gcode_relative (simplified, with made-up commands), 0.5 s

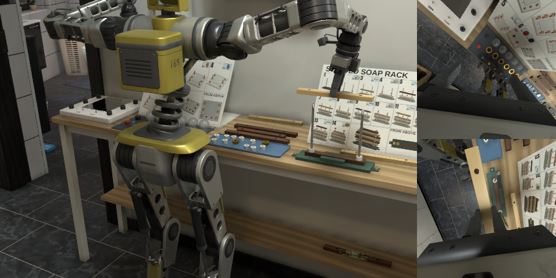R 238 -465 260, 0 21 -98, 100 -1 0, 23. L 320 380 315, 0 0 -100, 48 -88 0, 110. Base. Camera -1189 -851 670, 80 47 -36, 50 -87 -4

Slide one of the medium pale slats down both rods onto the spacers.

T1 G91 G1 X42.9 Y1.0 Z-34.9 A0.0 B0.0 C0.0 S12.1
